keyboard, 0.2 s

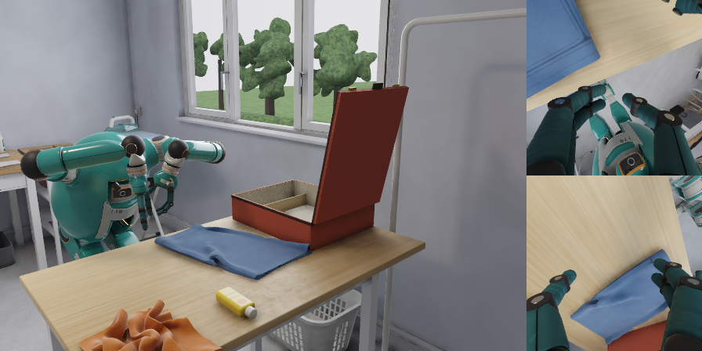R -383 474 1324, 8 100 2, -21 0 98, 109, tips 0 -64 145, 12 63 147, -12 62 147. L -400 501 1499, -42 91 -6, -84 -41 -37, 22, tips 0 20 145, 12 -19 147, -12 -19 147. Base. Camera 624, 0 25 97, 100 1 0

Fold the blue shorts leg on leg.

B -11 10 -2.9
